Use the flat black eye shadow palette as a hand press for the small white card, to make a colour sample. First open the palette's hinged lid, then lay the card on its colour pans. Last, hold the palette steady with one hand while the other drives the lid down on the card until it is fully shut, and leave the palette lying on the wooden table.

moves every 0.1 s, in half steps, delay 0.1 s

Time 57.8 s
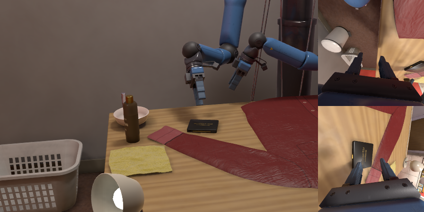C521 R533659670510573432511432428060e573639770 L572667729454588506487500401055e674643724

hold
hold
hold
hold
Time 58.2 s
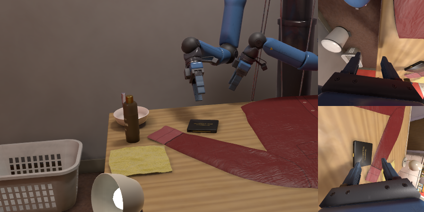C521 R533656672510573433511432428060e573640771 L572667728454588506487500401060e674643724

hold
hold
hold
hold
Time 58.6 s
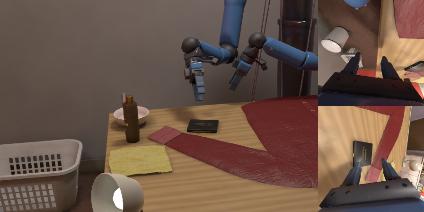C521 R533656672510573433511432428060e573640771 L572667729454588506487500401060e674643724

hold
hold
hold
hold
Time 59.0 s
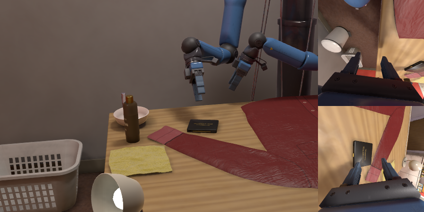C521 R533656672510573433511432428060e573640771 L572667729454588506487500401060e674643724

done
